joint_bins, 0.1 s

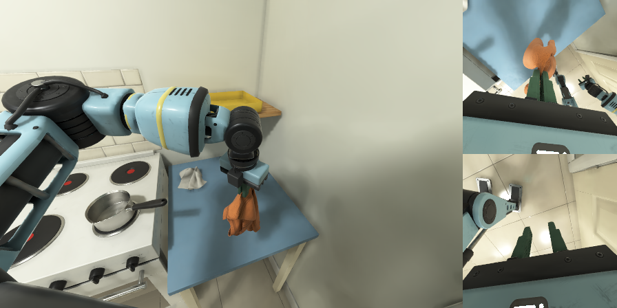R joints -13 37 -46 87 11 -47 29, 62 -284 550, 0 0 -100, 35 -94 0, 32. L joints 118 19 -101 106 100 -79 58, 402 24 1125, 14 -3 -99, -46 -89 -4, 4. Torso joints 518. Base. Head 9 34. Camera 98 13 1461, 82 12 -57, 15 -99 0

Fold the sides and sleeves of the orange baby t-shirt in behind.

128 128 128 128 128 128 128 74 125 127 127 125 126 129 121 4 128 128 128 128 128 128
